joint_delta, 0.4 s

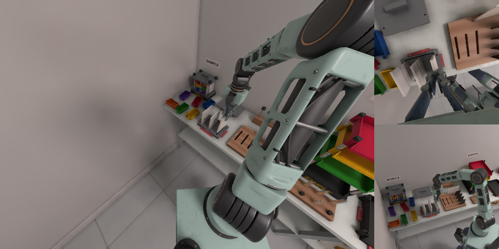R joints 38 28 27 105 -12 54 -138, 466 -118 118, -6 6 -100, -74 -67 1, 6. Torso joints 339. Base. Camera -4 131 647, 63 -3 -78, -6 -100 0

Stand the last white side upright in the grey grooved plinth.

R497506499506495483501494 B500500500
